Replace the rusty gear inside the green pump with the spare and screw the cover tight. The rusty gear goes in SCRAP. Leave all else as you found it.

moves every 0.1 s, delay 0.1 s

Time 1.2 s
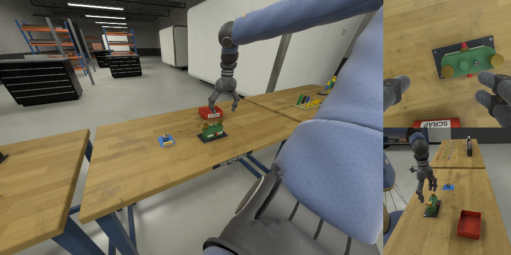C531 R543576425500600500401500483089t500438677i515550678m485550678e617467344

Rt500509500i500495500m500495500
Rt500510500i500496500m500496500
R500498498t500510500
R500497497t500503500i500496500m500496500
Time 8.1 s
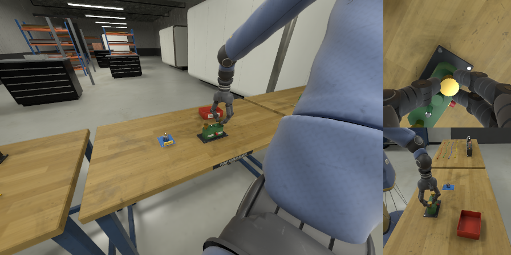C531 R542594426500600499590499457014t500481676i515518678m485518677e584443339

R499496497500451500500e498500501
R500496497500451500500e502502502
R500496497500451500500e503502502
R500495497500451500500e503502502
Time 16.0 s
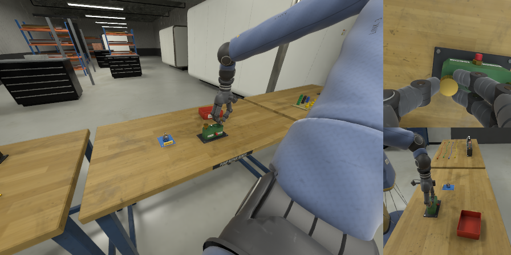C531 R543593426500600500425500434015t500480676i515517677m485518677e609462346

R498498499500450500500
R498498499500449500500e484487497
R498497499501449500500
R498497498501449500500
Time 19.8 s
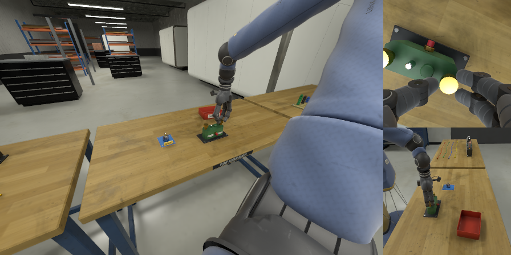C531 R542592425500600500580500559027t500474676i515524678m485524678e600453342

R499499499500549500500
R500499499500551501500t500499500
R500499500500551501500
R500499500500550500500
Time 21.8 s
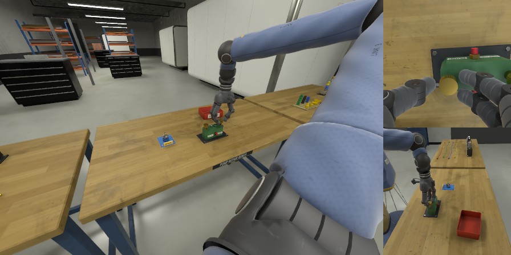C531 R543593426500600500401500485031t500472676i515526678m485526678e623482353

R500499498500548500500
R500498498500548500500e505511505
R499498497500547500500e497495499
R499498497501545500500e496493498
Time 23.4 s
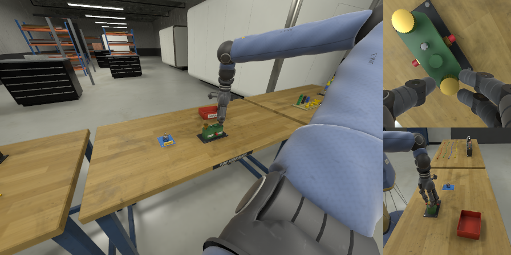C531 R543593425500600500518500598028t500474676i515524678m485524678e625486355

Rt500504501i500495500m500494500e496493498
Rt500504501i500495500m500494500
Rt500505500i500495500m500499499
R500499498500499500500t500503500i500500499m500500499
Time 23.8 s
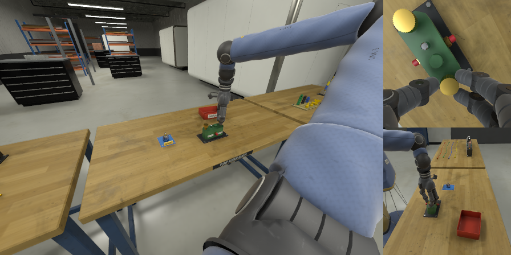C531 R543593425500600500517500599019t500478677i515520679m485520679e624484354

R500499498500493500500t500507497i500495498m500493497e495492498
R500499498500485500500t500512495i500490496m500488496
R500498498500471500500t500513494i500488496m500487496e494489496
R500498499500458500500t500514494i500487496m500486496
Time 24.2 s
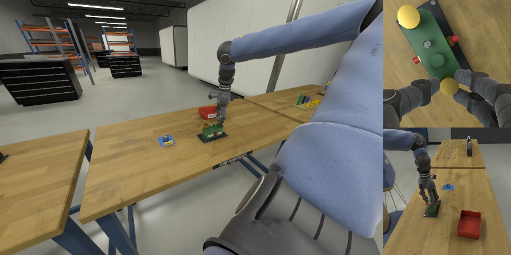C531 R543593425500600500501500600016t500480676i515519678m485519678e621479353

R500498499500452500500t500516493i500486495m500485495
R500498499500451500500
R500498499500452500500e492488496
R500498499500455500500e494492498
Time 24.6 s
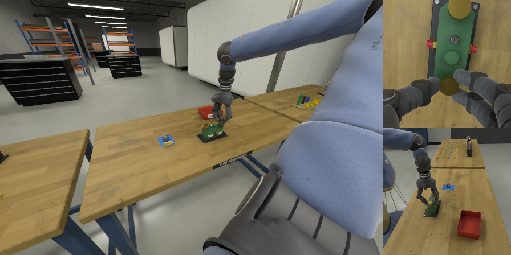C531 R543593425500600500435500576015t500480676i515518678m485518678e618473350

R500498499500456500500e498499501
R500498499500455500500
R500498499500453500500
R499497499500452499500
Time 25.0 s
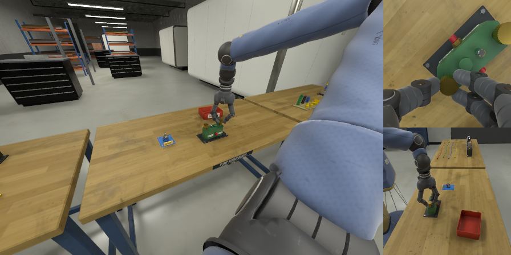C531 R543593426500600500402500519015t500480676i515518678m485517678e616471349

R499497499500451499500
R499498499500451500500e487486497
R499498499500451500500
R499497499500451500500
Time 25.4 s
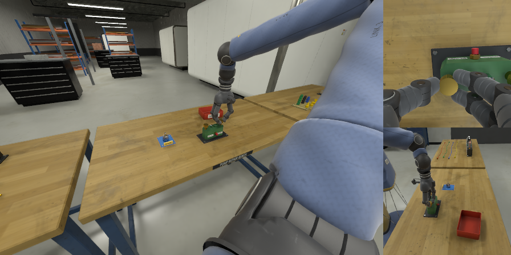C531 R543593426500600500414500449015t500479676i515517678m485517678e610464347

R499497499500451500500
R499497499500450499500t500518493i500488496m500488496
R499497499500449499500e483486497
R499497498500449500500
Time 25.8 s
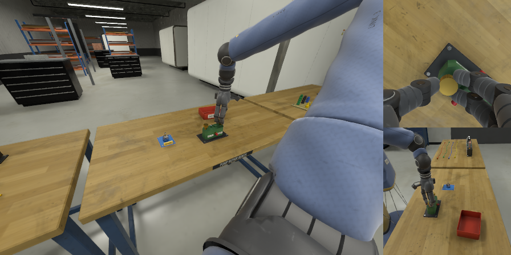C531 R543593426500600500471500404015t500479676i515518678m485517678e604458345

R499497498500449500500e484487496
R499497498500449500500
R499498498500449500500
R499497498501449500500
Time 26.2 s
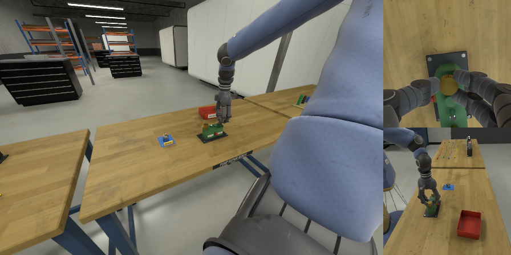C531 R543593426500600499545499411015t500480676i515518678m485517678e597451342

R499497498501449500500e481487497
R499498498500449500500
R499497498500450500500
R499497498500450500500
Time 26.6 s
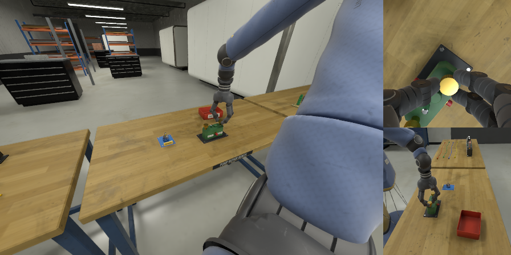C531 R542593426500600499594499467015t500480676i515518678m485517678e588446340

R500497497500451500500
R500497498500451500500e492496499
R500496498500451500500e500501501
R500496498500452500500e504503501
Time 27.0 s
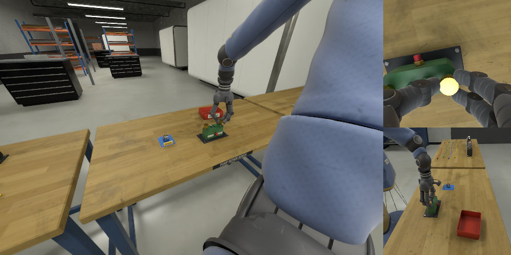C531 R543593425501600499592500539015t500480676i515518678m485518678e584443339

R500495498500452500500e504502502
R500495498500454500500e503502502
R500495498500471500500e502502502
hold
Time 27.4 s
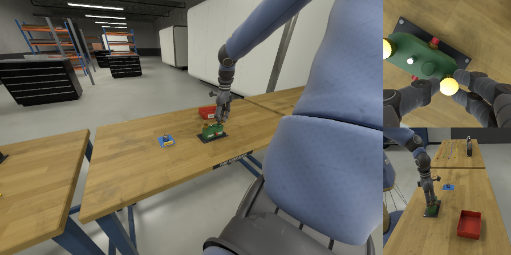C531 R543593425500600500548500588015t500480676i515518678m485518678e584443338

R499495499
hold
R500498498500500500500
hold
hold
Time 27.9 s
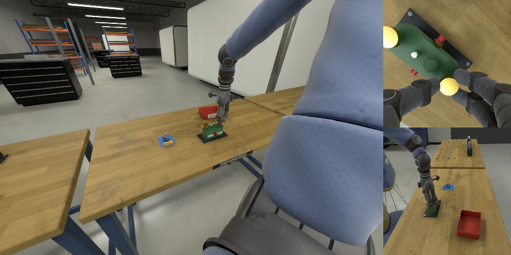C531 R543593425501600500545500590015t500480676i515518678m485518678e584443338

hold
R500498499
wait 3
Rt500516493i500487495
R500497499500501500500t500508497i500494498m500494498e507505504
R499495499500503501500t500499500i500501500m500501500e515509505
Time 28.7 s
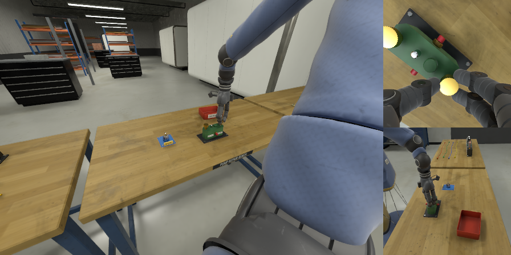C531 R543593425501600500545500589016t500480676i515518678m485518678e585443339

R499495499500508501500t500499500i500502500m500502500e523514507
R499496498500515500500t500498500i500503500m500503500e530521510
R499497498500527500500t500497500i500504500m500503500e532525512
R499498499500536500500t500494499i500507499m500507499
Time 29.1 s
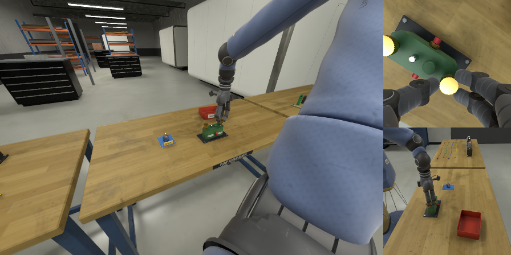C531 R542592425500600500565500576022t500477677i515521678m485522679e597450341

R499499499500542500500t500496499
R499499499500547500500t500498500i500503500m500504500
R500499499501549500500t500499500m500501500
R501499500500550500500
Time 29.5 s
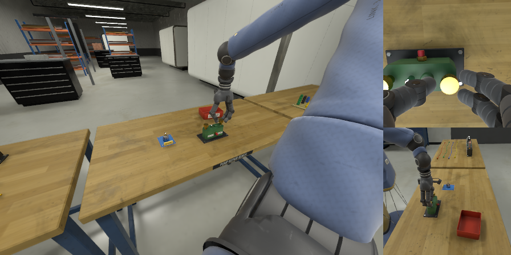C531 R542592425500600500598500518032t500473676i515527678m485527678e604457344

R500499500500551500500
R499499500500550500500
R500499499501549500500
R501498499501549500500
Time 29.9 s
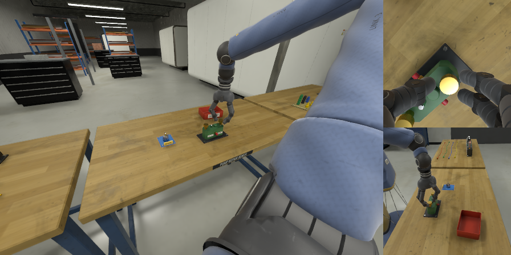C531 R542592426500600500585500447032t500472676i515526678m485527678e610464347

R501498498500549500500
R501499499500548500500
R500499499500548500500
R500499499500548500500e509515508
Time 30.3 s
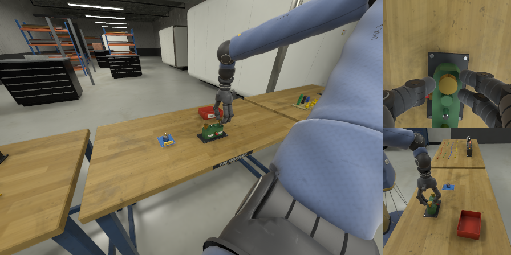C531 R543592426500600500528500404032t500472676i515526678m485527678e615470349

R501499498500547500500e505508505
R501499498500546500500e503505503
R501498498500546500500
R501498498500547500500
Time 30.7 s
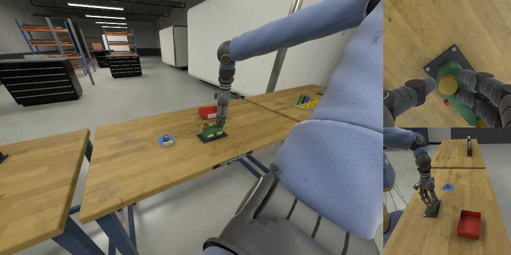C531 R543592426500600500459500409032t500472676i515526678m485527678e618473351

R501498498501548500500
R500499498501548500500e508514506
R500499498500549500500
R500499497500549501500
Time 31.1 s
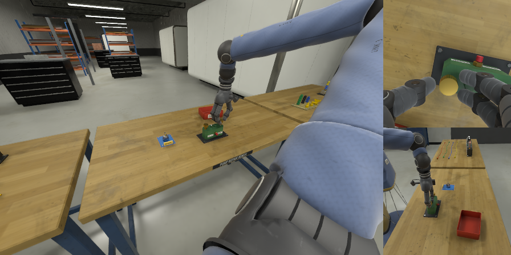C531 R543592426500600500409500458032t500472676i515526678m485527678e621479353

R500499497500549500500
R500499497500548500500
R499499498500548500500e505513507
R500498498500548500500e504509505
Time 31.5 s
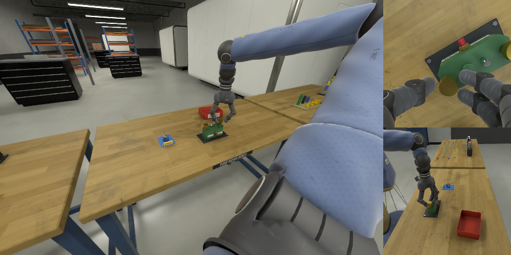C531 R543593425500600500404500529032t500472676i515526678m485527678e624485355

R499498498500547500500e497494499
R499498498501545500500e496493498
R499498498501546500500
R500499498500547501500
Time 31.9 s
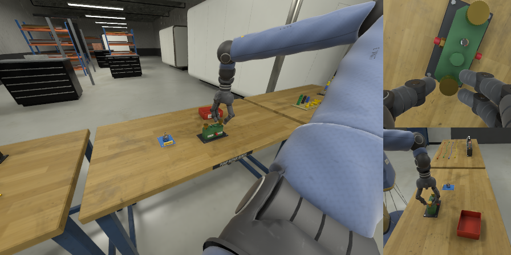C531 R543593425501600500446500584032t500472676i515526678m485527678e624484355

R500500498500547501500e506514506
R499499498500546500500e500502502
R498498498500542500500
R499497498500526500500
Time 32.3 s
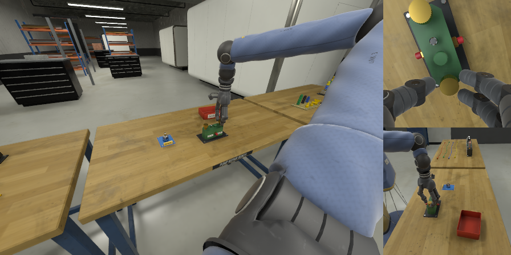C531 R542593425500600500510500600032t500472676i515526678m485527678e625487356

R500498499501510500500
hold
hold
R500498498500498500500t500503500i500496500m500495500e496493498
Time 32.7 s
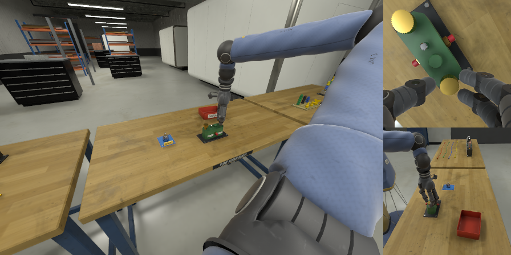C531 R543593425500600500519500598032t500472676i515526678m485527678e625488356

Rt500504500i500495500e494488496
R500498498500498500500t500504500i500495500m500495500
Rt500504500i500495500m500495500
Rt500504500i500495500m500495500
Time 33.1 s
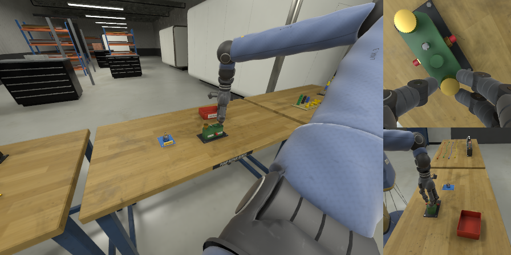C531 R543593425500600500516500599022t500477676i515522678m485522678e624484355

Rt500504501i500499500m500500499
R500498498500494500500t500501501m500501500e495491497
R500498498500485500500t500505498i500494498m500494498
R500498499500470500500t500511495i500488496m500488497e493488496
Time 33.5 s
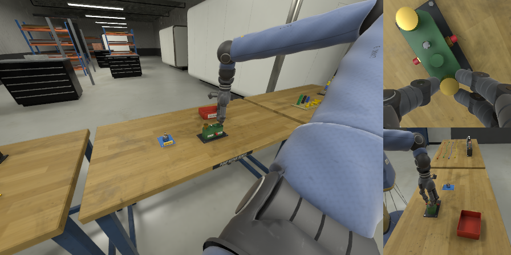C531 R543593425500600500506500600019t500479677i515521679m485521678e622481353

R501499499500458500500t500516493i500484494m500485495
R501498499500453500500t500514494i500487496m500487496
R500498499500451500500t500515493i500488495
R500498499500452500500e491488496
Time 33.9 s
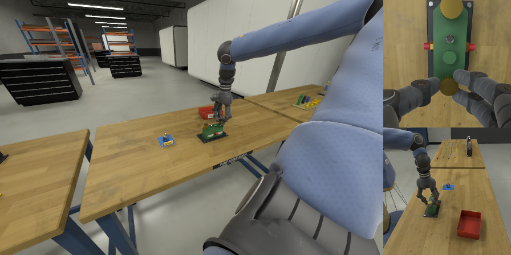C531 R543593425500600500443500582016t500480676i515518678m485518678e619475351

R500498499500455500500
R500498499500456500500i500489496e497497501
R500498499500455500500
R500498499500453500500
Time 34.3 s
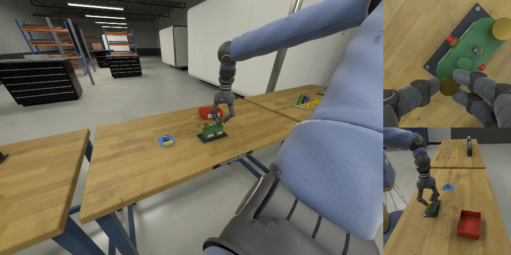C531 R543593425500600500404500528016t500479676i515517677m485518678e617471349

R500497499500452499500
R499497499500451499500
R499498499500451500500
R499498499500451500500e488488497
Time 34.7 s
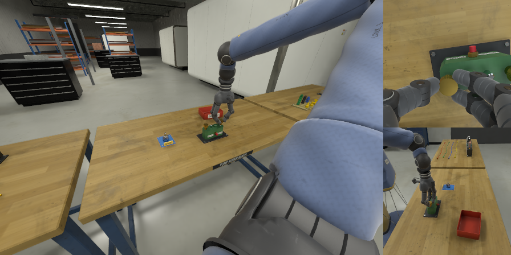C531 R543593426500600500410500457016t500479676i515517677m485517678e613466347

R499497499500451500500
R499497499500451499500
R499497499500450499500
R499497499500449500500e484487497
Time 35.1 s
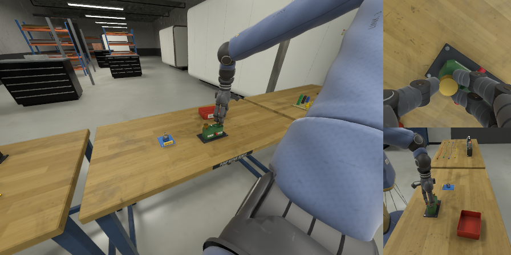C531 R543593426500600499462500407016t500479676i515517677m485517678e606459345

R499497499500449500500
R498497498501449500500
R498497498501449500500
R498497498500449500500e482487498
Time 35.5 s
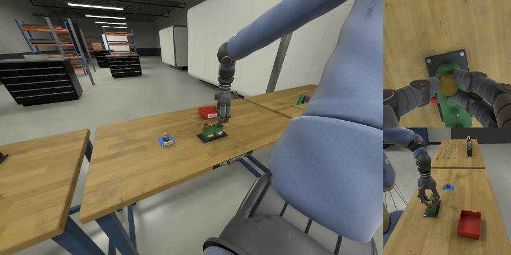C531 R543593426500600500537500407016t500479676i515517677m485517678e599453343

R498497498500450500500
R498497498500450500500
R499497497501449500500
R499497497501449500500e480489497
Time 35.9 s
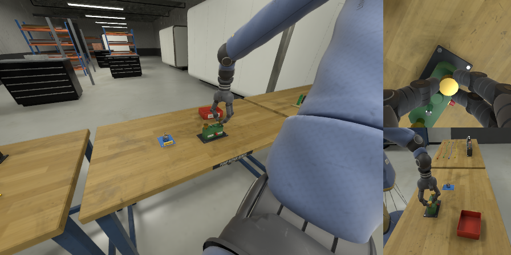C531 R542593426500600500591500458016t500479676i515517678m485517678e591447340

R499497497500450500500
R499497497500451500500
R500497497500451500500e493497500
R500496497500451500500e501501502
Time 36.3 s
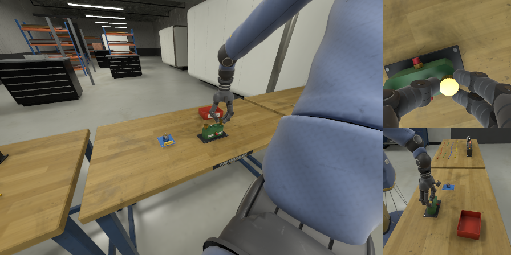C531 R543593425501600500595500530016t500480676i515518678m485518678e583442338

R500495498500451500500e504503502
R500495498500452500500e504503502
R500497498500455500500e503503503
R501498498500471500500
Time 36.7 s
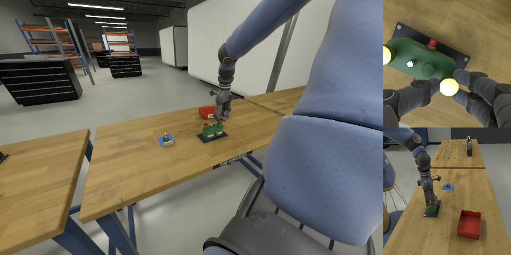C531 R542592425500600500553500585015t500480675i515518678m485518678e584442338

hold
R500498499
Rt500511496i500493497m500491496
Ri500493498
R500498498500500500500m500491497
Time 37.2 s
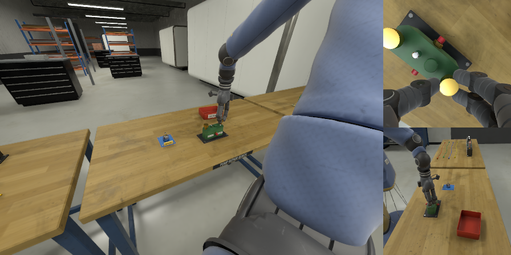C531 R543592425500600500545500589016t500480676i515518678m485518678e584442338

R502494499500510500500t500510496e521513506
R504488500500529500500e551531511
R511486504500541501500t500511496i500492497m500490496e563544515
R518488507500545500500t500513495i500490496m500489495e546536512
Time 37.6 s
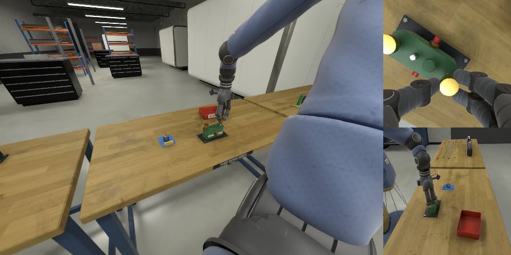C531 R544589426500600500567500574016t500480676i515518678m485518678e602453340

R522491510500545500500t500515494i500488496m500487495e525522508
R523493511500546499500e516515506
R525496511500546499500i500489496
R527501511500546500500
